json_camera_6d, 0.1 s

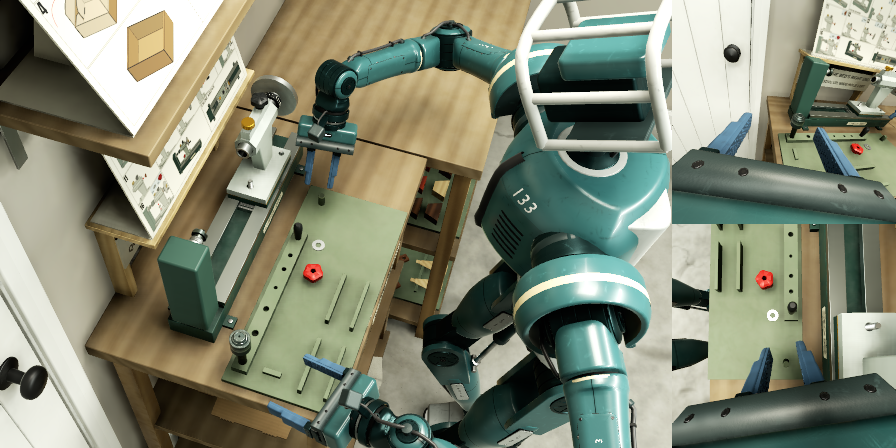R -32 -88 1555, -16 85 50, -99 -17 -3, 34. L -64 248 1215, -82 -28 49, 54 -66 53, 86. Base. Camera 1324, 4 -59 -80
{"right": {"position": [-0.032, -0.088, 1.555], "rotation": [-0.061, 0.498, -0.865, -0.986, -0.166, -0.026], "gripper": 0.034}, "left": {"position": [-0.064, 0.248, 1.215], "rotation": [-0.176, -0.700, -0.692, 0.538, -0.657, 0.528], "gripper": 0.086}, "base": [0.000, 0.000, 0.000]}

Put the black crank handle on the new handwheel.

{"right": {"position": [-0.054, -0.047, 1.544], "rotation": [0.066, 0.679, -0.731, -0.993, -0.026, -0.114], "gripper": 0.034}, "left": {"position": [-0.064, 0.249, 1.215], "rotation": [-0.176, -0.700, -0.692, 0.539, -0.657, 0.527], "gripper": 0.086}, "base": [0.000, 0.000, 0.000]}
